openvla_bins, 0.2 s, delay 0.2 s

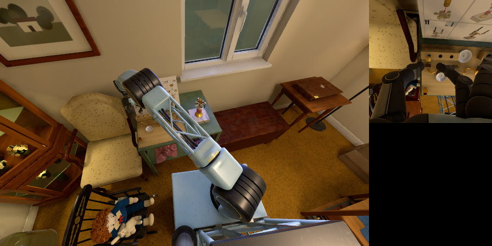R -401 -96 1087, 4 58 82, 96 -24 13, 28, tips 0 -27 176, 30 122 159, 0 24 178, -30 124 157. Base. Head -7 54. Camera 1740, 0 -58 -81

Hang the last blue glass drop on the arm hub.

128 129 129 128 128 128 47 128 128 128 128 128 128 128 128 128 128 128 128 128 128 128 128 128
